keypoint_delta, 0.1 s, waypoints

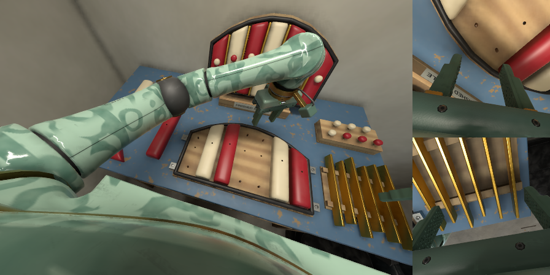R 508 374 23, 1 100 0, 95 -1 -30, 110. L 194 374 282, 1 100 0, -97 1 -24, 53. Base. Head 17 60. Camera 478, 0 87 50, 100 0 0

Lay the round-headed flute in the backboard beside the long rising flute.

R502500499496497499496501501 L500500499503498502494500500 B502497515 E498500
